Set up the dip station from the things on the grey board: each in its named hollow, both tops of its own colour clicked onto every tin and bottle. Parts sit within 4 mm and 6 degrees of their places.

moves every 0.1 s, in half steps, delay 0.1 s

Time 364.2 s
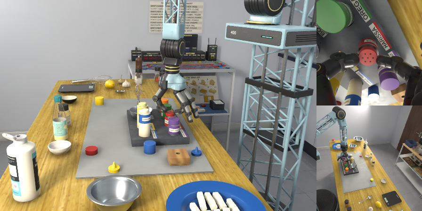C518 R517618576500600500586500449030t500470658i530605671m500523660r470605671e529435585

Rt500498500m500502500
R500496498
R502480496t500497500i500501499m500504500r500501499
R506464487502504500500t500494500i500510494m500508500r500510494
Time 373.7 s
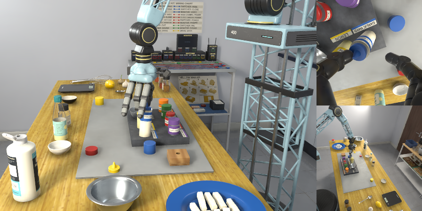C518 R489602548501600503471503404062t500458670i530623659m500543672r470624657e538433573

hold
hold
Rt500499502
Rt500498503
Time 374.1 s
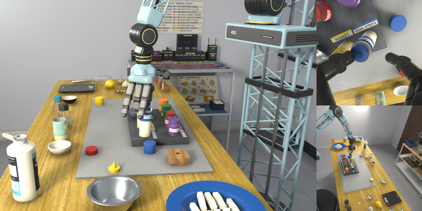C518 R489603549500600503471503404059t500461667i530623659m500543672r470624657e537433573

Rt500498504
Rt500498505
R502516496t500498505
R499514492
R499512488t500497505
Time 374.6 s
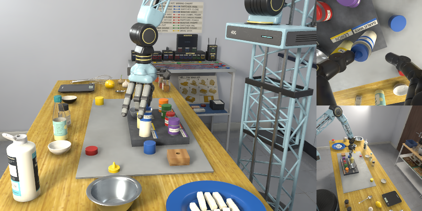C518 R489603549500600503471503404060t500460669i530623659m500543672r470624657e537433573

R498510486
R499510488
R499510488
R501506490
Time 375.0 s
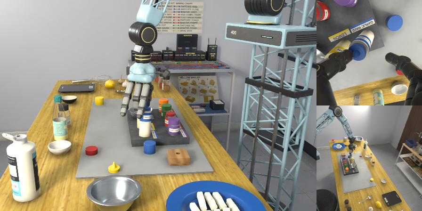C518 R488602547500600502471502404063t500456672i530623659m500543672r470624657e538433573

R501500492t500500502
R502500496
Rt500499501
hold
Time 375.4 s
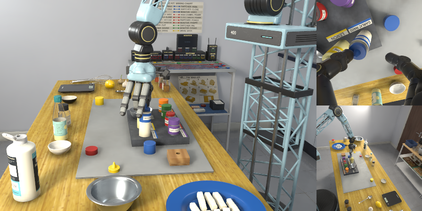C518 R488601545500600501471501404063t500457673i530623659m500543672r470624657e538432573

Rt500498500
hold
R500502500t500497499
R500502496
R499502492t500497499
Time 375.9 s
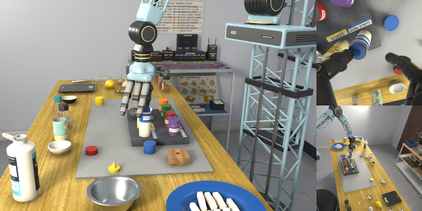C518 R488601545500600501471500404064t500456673i530623659m500543672r470624657e538432574

R499500492t500498500
R499496494
R498492496
R498488498
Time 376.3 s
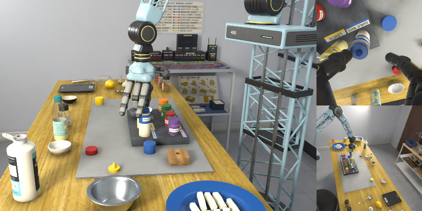C518 R488601544500600500471500404066t500454672i530623659m500543672r470624657e538432573

R500484500t500501499
R500488500t500502497
R500494500
hold
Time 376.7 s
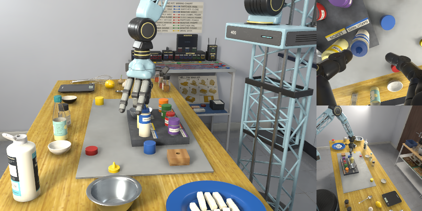C518 R488598543500600500471500404065t500455671i530623659m500543672r470624657e539430574

hold
R502482496500502500500i500502498m500499500
R505468489500508500500t500501499i500503497m500499499
R514482470500522500500
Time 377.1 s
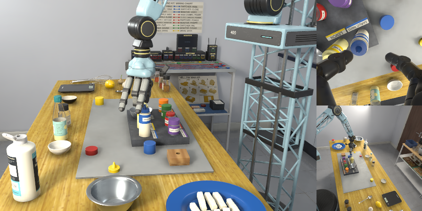C518 R488596543500600500469500405063t500456670i530623659m500543672r470624657e540429574

R524514451500536498500
R528552434500546498500m500500499
R526580434500548500500
R522598451500536502500
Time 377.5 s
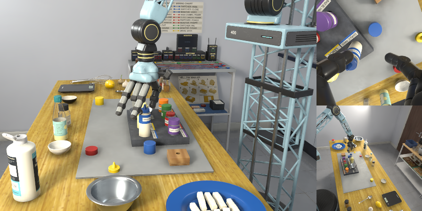C518 R493601532501600500444500417061t500457669i530623659m500542671r470624657e544432566

R514604470500522502500
R506590487500510500500
R502566496
R500534500
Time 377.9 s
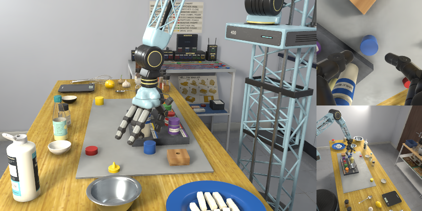C518 R495621526501600501432501427061t500457669i530623659m500542670r470624657e542449554

R502512502498500502500
hold
hold
R498518500t500501497i500502498m500498497
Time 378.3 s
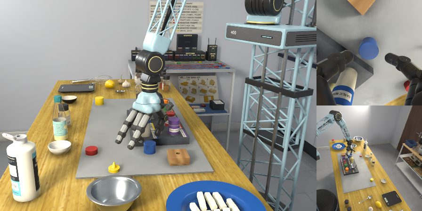C518 R495624526500600500432500427061t500457669i530623659m500542670r470624657e541452553

R498534500t500504492m500495492
R500534500
R500520500t500503494m500495493
R502508502t500502497m500495496
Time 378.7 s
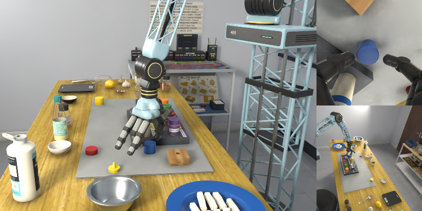C518 R495629525500600500432500426053t500460663i530622660m500537664r470624657e539457552

Rt500501498
R500500500t500501498m500496499
Rt500502499m500495500
Rt500503500m500495500
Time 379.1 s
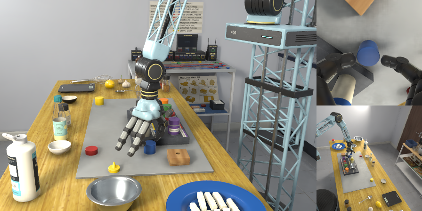C518 R495631526500600500432500426045t500463658i530622660m500532660r470624657e538458552

Rt500504500m500495500
R500496500m500495500
R500494500t500503500m500495500
Rm500499499
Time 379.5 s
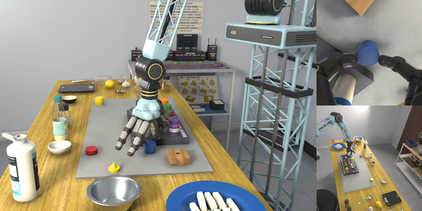C518 R495630525500600500432500426038t500466658i530622660m500527661r470624657e539457552

Rt500504499i500502498m500496498r500498502
Rt500506498i500498502m500493496r500494505
Ri500494505m500491496r500493506
R500494500i500492507m500492497r500492506
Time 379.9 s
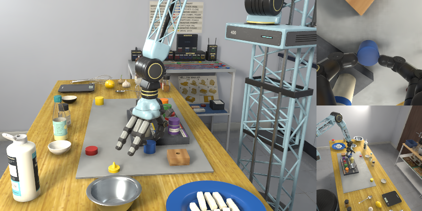C518 R495630525500600500432500426037t500466658i530620661m500527661r470621660e539457552

R500474502i500491507r500492506
R500448502i500493505m500493497r500492506
R498416504500502500500t500505498r500492505
R495394511m500494497r500492505e535416524
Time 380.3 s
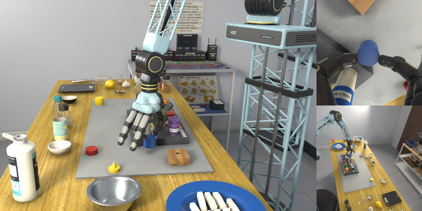C518 R495624526500600500432500426037t500466658i530611668m500527660r470613666e540452553

R493382523500504500500i500499500m500494498r500492505e536408534
R492382535500506498500r500493504e535408542
R485390556502510498500i500499501e528416551
R478406571502512498500t500504499i500497502r500499501e519428556
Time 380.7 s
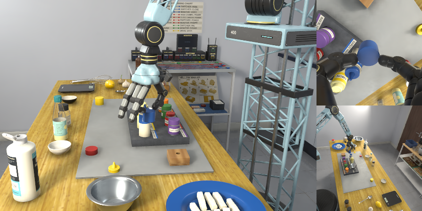C518 R494600530499600499430499429037t500467658i530608670m500527661r470604672e548433560

R479434575502512498500i500498501m500494498
R480464571502512500500i500502498r500502499
R488500548502508500500i500501499
R493524525500504500500i500499500
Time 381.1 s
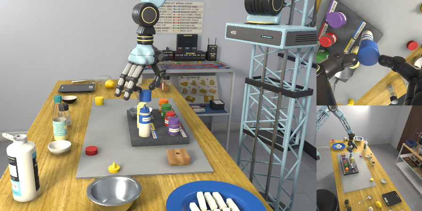C518 R490585547499600500423499436037t500467658i530608670m500527661r470603672e550421571

R497524510
hold
hold
R502500500
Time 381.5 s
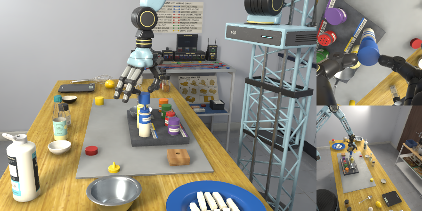C518 R489589549500600500423500437037t500467658i530606671m500527661r470604672e547423572

R500502500
R502504502
R502506504r500501499
R502510502
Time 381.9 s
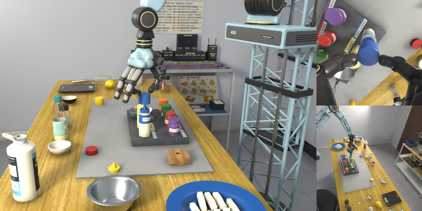C518 R489589549500600500423500437037t500467658i530606671m500527661r470604672e547423572

R500512500
R500512500
R500510500
R500510500
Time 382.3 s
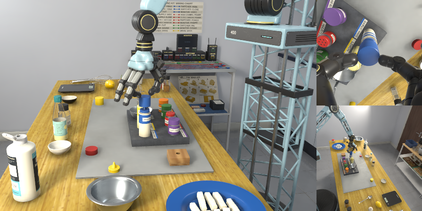C518 R490592549500600500423500437037t500467658i530606671m500527661r470605671e546424572

R500510500
R500510500
R500510500
R500512502
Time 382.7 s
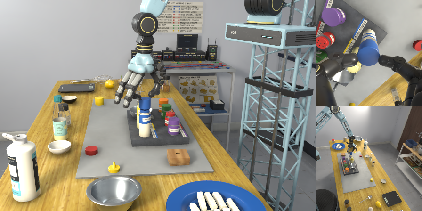C518 R490594549500600500423500437037t500467658i530606671m500527661r470605671e545426571

R500512500
R500510500
R502512500
R500512500
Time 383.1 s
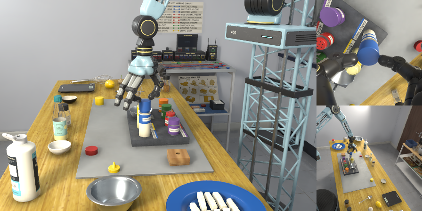C518 R490596549500600500423500437037t500467659i530606671m500527661r470605671e544427571

R500510500
R500510500
R502512500
R500514500
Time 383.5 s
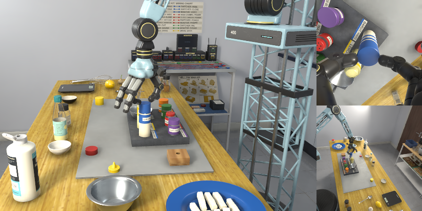C518 R490599549500600500423499437037t500467659i530606671m500527661r470605671e543429570

R500516502
R502518502
R500500500
hold
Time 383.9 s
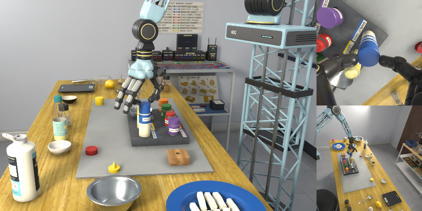C518 R490600549499600499423499437038t500467658i530606671m500528659r470605671e542430570

hold
hold
hold
hold
R502500502t500503499m500496499
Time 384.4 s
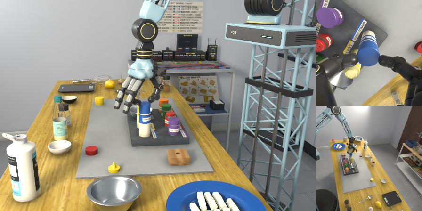C518 R489599549500600500423499437037t500467658i530606671m500527660r470605671e542430570

Rt500501500m500499500
Rt500499500m500501500
hold
Rt500498500m500502500
R500496500t500498500m500502500
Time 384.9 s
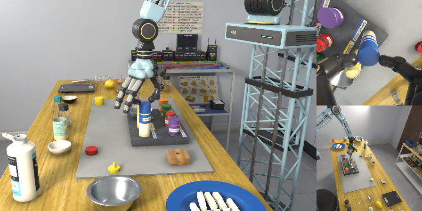C518 R490599549500600500423499437039t500466659i530606671m500528660r470605671e542429570

R498480498t500495500m500505500
R497464492502502498500t500493505i500508495m500508503r500508495
R491464473t500495504i500513491m500508504r500513492
R480476448500504500500i500514490r500513491
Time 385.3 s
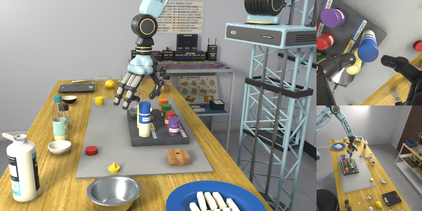C518 R489594548500600500422500437050t500461661i530609669m500534662r470608669e544427571

R468500423500506500500t500500501i500511491r500512491
R462522406500506500500i500508494r500508493
R459540398500506500500r500506495
R459550394500506500500
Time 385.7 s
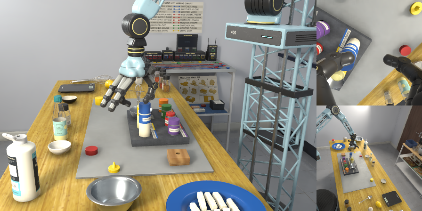C518 R483594533501600500420501440054t500460663i530622659m500537664r470621660e545433563

R459556398500508502500
R460558400498508502500
R462564404498506502500
R463570408498506502500
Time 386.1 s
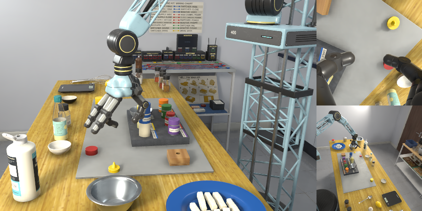C518 R473607508501600501416501445054t500460663i530624657m500538664r470624657e543453550

R466578418498506502500i500500499
R472582433
R483574460496502502500i500501499
R492558481496502502500i500505496
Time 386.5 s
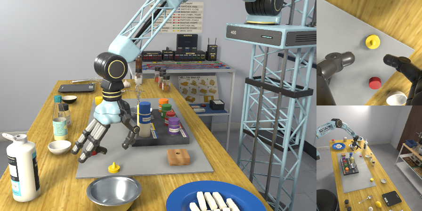C518 R467624492501600501415502448054t500460663i530621660m500538664r470624657e540479542

R496532497i500505496
Ri500503497
hold
R500500500
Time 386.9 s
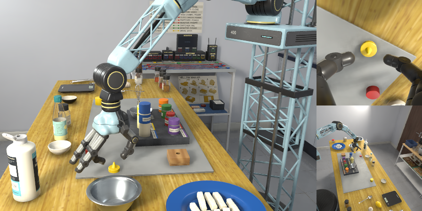C518 R466630490500600500414500448054t500460663i530624658m500538664r470624657e538487542

R500504500t500502497m500498497
R500522500t500505495m500495496
R500538500
R500538500m500495498
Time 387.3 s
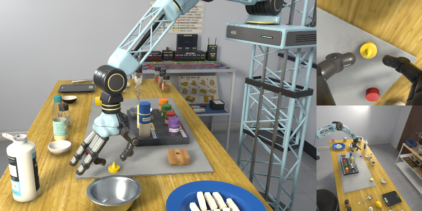C518 R466633490500600500414500448048t500463660i530622659m500534661r470624657e538489542

R500524498
R502512500t500501500m500495500
Rt500502501m500495500
Rm500495500
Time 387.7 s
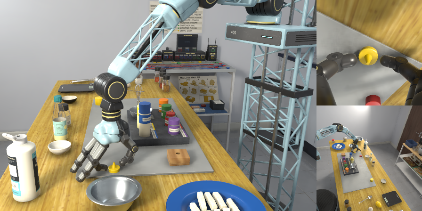C518 R466638490500600500414500448041t500465657i530622660m500530660r470624657e538494542

Rt500503501m500495500
Rt500506500m500495500
Rm500495500
R500496502t500505500m500495500
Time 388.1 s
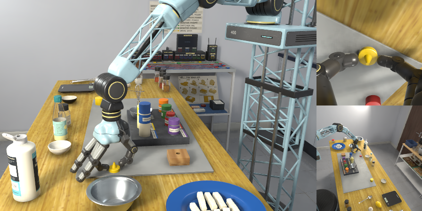C518 R466638490500600500414500448032t500469658i530622660m500524660r470624657e538494542

R500494502t500500499i500502498m500498499
R500496500t500502498i500500499m500495497r500496504
Ri500497503m500494497r500493506
Rt500505498i500495504m500492497r500493506
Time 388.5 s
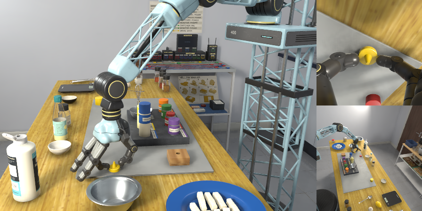C518 R466637490500600500414500448030t500469658i530620661m500523660r470623658e538493542

Rt500506498i500494504r500492506
R500494502i500493505r500492506
R500472502t500505498i500492505r500492506e508474497
R501444508i500492505m500494497r500492505e513448494
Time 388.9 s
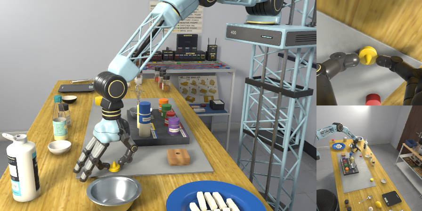C518 R466636490500600500414500448029t500470658i530612667m500522660r470613666e538493542

R505416526500498500500i500492505m500494498r500492505e520412500
R510402547500496500500t500504498i500493504m500495498
R516402569500496500500r500494503
R521412588502496500500t500503499r500497502
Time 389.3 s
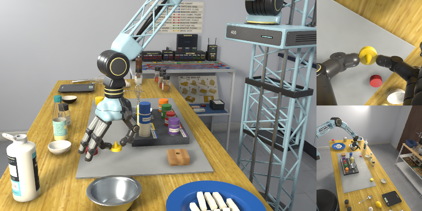C518 R467621495499600499415499447029t500470658i530604672m500522660r470606671e541475542

R524422602502494498500r500498501
R527430609502492498500i500501499
R528440617502492498500r500501499
R529446621502492498500i500502499
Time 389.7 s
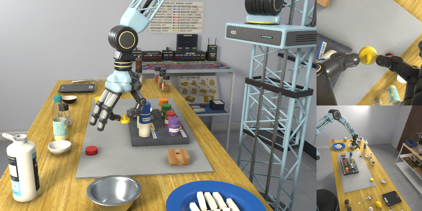C518 R473602519499600499418499443029t500470658i530602673m500522660r470602673e543449553

R529452623502492498500i500502499r500502499
R531458625502492498500
R532468627502492498500
R532480627502492498500
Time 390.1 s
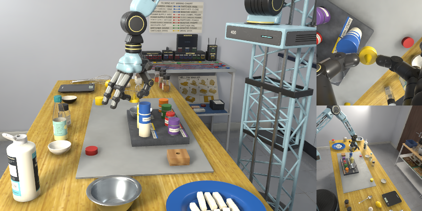C518 R480592546499600499422499438029t500470658i530604672m500522660r470604672e543430568

R528504613502494498500
R521528592502496498500e478496537
R513548559e472520516
R507556527502498500500e468534502
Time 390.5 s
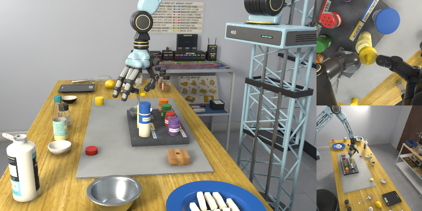C518 R486594568500600499424499435029t500470658i530604672m500522660r470604672e540423581

R503538510
R500514502
R500500500
hold
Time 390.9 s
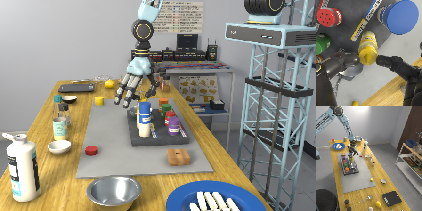C518 R486601570500600500425500434029t500470658i530604672m500523660r470604672e536428582

hold
R498502502
R498506502
R498510502
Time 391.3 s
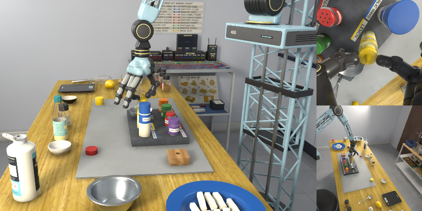C518 R486601570500600500425500434030t500470658i530604672m500523660r470604672e536428582

R500512500
R500512500
R500510500
R500510502
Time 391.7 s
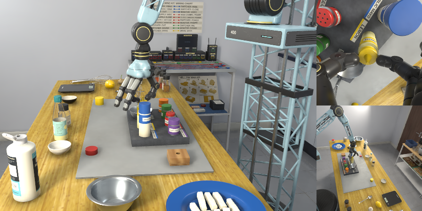C518 R486604570500600500425500434030t500470659i530604672m500523660r470604672e534430581

R500510500
R500510500
R500514500
R500516500
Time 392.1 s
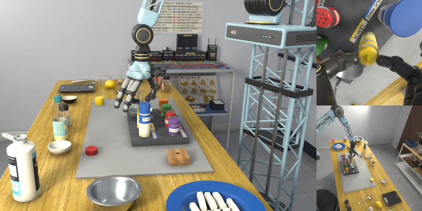C518 R486605570500600500425500434030t500470658i530604672m500523660r470604672e533431581

R500500500
hold
hold
hold
hold
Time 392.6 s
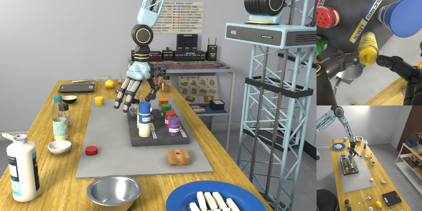C518 R486605570500600500425500434030t500469658i530604672m500523660r470604672e533431581

hold
Ri500501499m500495499r500501499
R500500502t500501499m500498499
Rt500499500i500500501m500500499r500500501
Ri500500501m500501500r500500501
Rt500499500i500499501r500499501
R500496500t500498500m500502500r500500499
R498478502t500497500m500503500r500501499
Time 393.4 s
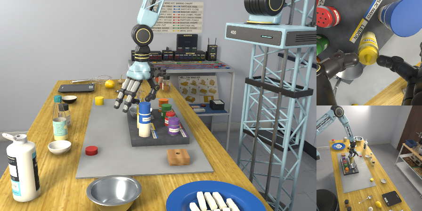C518 R486605570500600500425500434032t500469658i530604672m500524660r470605672e533431581

R493458511500498500500t500494500i500504497m500507500r500504497
R478452535500492500500t500492503i500512492m500510501r500511493
R461458561500488498500t500491508i500515490m500512506r500514490
R444474585500484498500t500492511i500514489m500512510r500513490
